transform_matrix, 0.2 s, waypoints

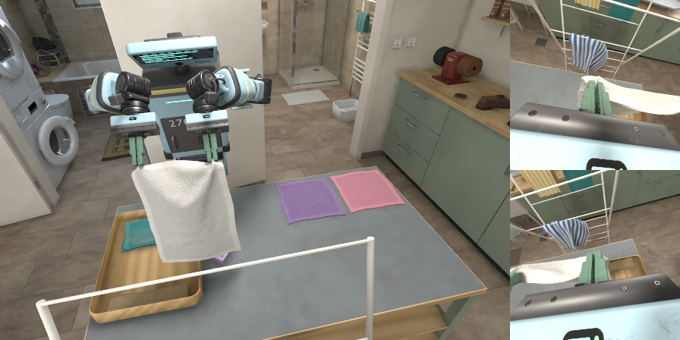R 717 -97 492, 77 -1 -64, 0 -100 1, 3. L 716 89 474, 76 0 -65, -1 -100 -1, 5. Base. Camera 1372 105 910, -79 11 -60, 17 98 -4
right matrix: 0.643 -0.005 0.766 0.717 0.007 -1.000 -0.012 -0.097 0.766 0.013 -0.643 0.492; gripper: 0.003
left matrix: 0.646 -0.007 0.763 0.716 -0.012 -1.000 0.001 0.089 0.763 -0.010 -0.646 0.474; gripper: 0.005
base: 0.000 0.000 0.000

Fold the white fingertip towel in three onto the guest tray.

right matrix: 0.643 -0.005 0.766 0.717 0.006 -1.000 -0.013 -0.097 0.766 0.013 -0.642 0.493; gripper: 0.000
left gripper: 0.006
base: 0.000 -0.027 0.000
